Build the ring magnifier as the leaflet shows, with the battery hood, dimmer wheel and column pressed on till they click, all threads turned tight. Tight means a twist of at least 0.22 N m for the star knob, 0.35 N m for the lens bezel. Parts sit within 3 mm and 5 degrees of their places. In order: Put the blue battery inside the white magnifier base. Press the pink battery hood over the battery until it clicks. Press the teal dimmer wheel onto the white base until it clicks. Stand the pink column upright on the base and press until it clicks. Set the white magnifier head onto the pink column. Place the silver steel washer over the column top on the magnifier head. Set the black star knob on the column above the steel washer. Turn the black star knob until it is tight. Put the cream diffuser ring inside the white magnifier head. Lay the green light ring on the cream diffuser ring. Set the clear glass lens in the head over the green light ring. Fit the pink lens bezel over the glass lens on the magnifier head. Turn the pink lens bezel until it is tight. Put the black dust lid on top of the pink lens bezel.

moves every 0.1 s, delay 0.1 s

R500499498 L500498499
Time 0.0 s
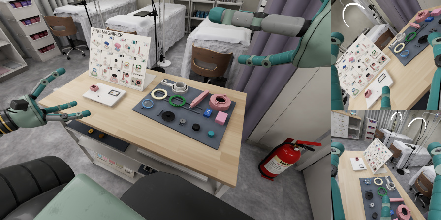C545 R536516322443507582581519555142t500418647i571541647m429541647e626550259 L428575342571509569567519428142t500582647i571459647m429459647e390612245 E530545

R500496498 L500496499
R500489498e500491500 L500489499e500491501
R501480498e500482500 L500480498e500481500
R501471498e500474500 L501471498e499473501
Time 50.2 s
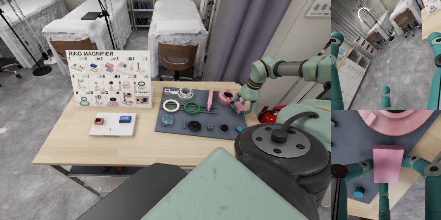C548 R597639380499600502599501489043t500471645i531515646m476509644e617546318 L372574201459510591590519538142t500582647i571459647m429459647e449611132 E460549

R443465486521484508500
R437475486525482511500i482484492m509498498
R436482487526481513500
R434486488526480514500
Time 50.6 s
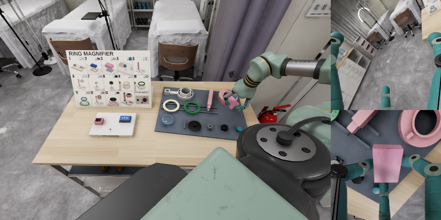C548 R576627376486595528599511511044t500471645i532515646m476510645e623544308 L372574202459509591590519538142t500582647i571459647m429459647e449611133 E460549

R431489488524478514500e506513488
R427490489520476512500t500513495i482485492m509498497
R424492490515474509500
R422493492509472505500
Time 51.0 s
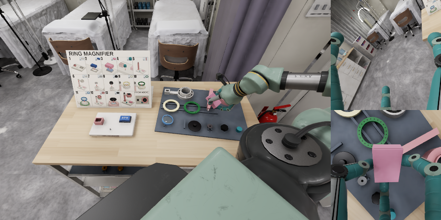C548 R555624374466584543591518537043t500471645i532514646m477510645e623548307 L372574202459509591590519538142t500582647i571459647m429459647e449611133 E460549

R421495493505471501500t500512495m510499497
R421497494504471499500
R421498494503471498500
R422499495504471499500
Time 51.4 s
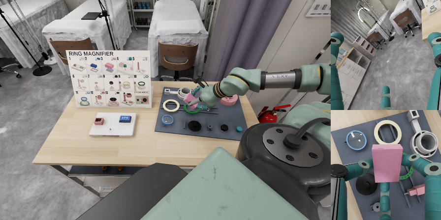C548 R528623371452580535574516566044t500471645i533514646m477511645e613551324 L372574201459510591590519538142t500582647i571459647m429459647e449611132 E460549

R422500496503471498500
R421502496502472495500i480487492m509500497
R421503496499472489500e427508559
R423504497497474482500
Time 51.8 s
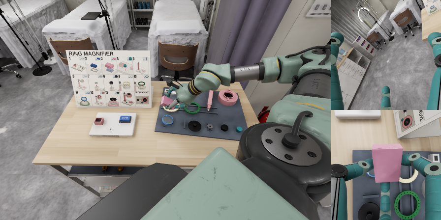C548 R501623370446582520548511587043t500472645i533514646m478512645e595555343 L372574201459510591590519538142t500582647i571459647m429459647e449611132 E460549

R426504498496476476500
R430506498495478473500
R432507497495480471500t501511496i479488492m509500497
R434510497496482472500
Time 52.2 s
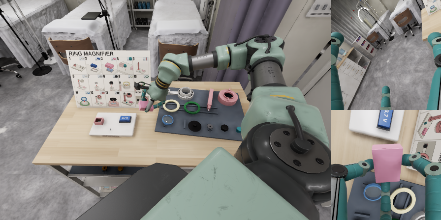C548 R474627369470596500522506597043t500472645i533514646m478512645e559553359 L372574201459510591590519538142t500582647i571459647m429459647e450611132 E460549

R436512497498483474500
R443516498499486480500t501511496i478488491
R452519498499489486500t501511496m509501497
R469522499500493492500
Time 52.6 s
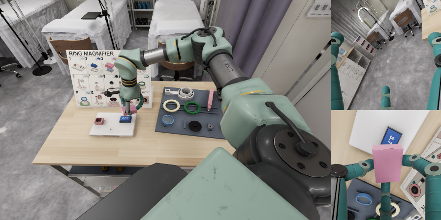C548 R457632368495600495507505600043t500472645i532515646m478513645e524552360 L372574201459510591590519538142t500582647i571459647m429459647e450611132 E460549

R483522499500495497500
R495515500t501510497m509501498
R499507500
hold
